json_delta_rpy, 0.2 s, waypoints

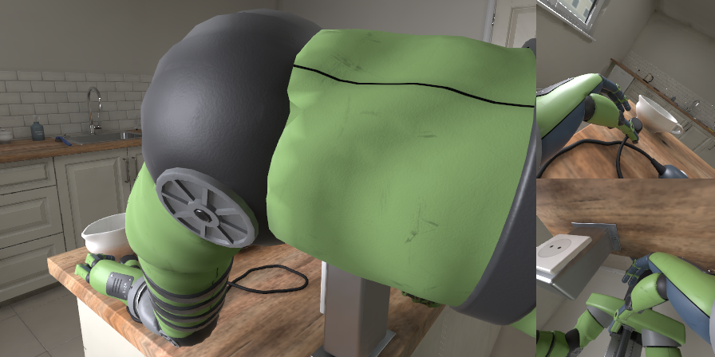R 460 -49 112, -80 58 13, -7 12 -99, 84, tips 15 -9 143, 23 90 144, 6 90 144. L 914 195 46, 78 -54 -32, -61 -76 -22, 46, tips 15 -12 147, 22 -72 143, 6 -75 143. Camera 320 489 363, 64 -73 -24, -75 -66 0

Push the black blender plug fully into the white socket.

{"right": {"thumb": {"thumb_x": 0.0, "thumb_y": 0.4, "thumb_z": 0.0}, "index": {"index_x": 0.0, "index_y": 0.2, "index_z": 0.0}, "middle": {"middle_x": 0.0, "middle_y": 0.2, "middle_z": 0.0}}, "left": {"position": {"x": 13.2, "y": -7.7, "z": -5.2}, "rotation": {"roll": -0.9, "pitch": 0.3, "yaw": 0.7}, "grip": 0.37, "thumb": {"thumb_x": 0.0, "thumb_y": -4.0, "thumb_z": 0.0}, "index": {"index_x": 0.0, "index_y": 3.0, "index_z": 0.0}, "middle": {"middle_x": 0.0, "middle_y": 1.5, "middle_z": -0.2}}}
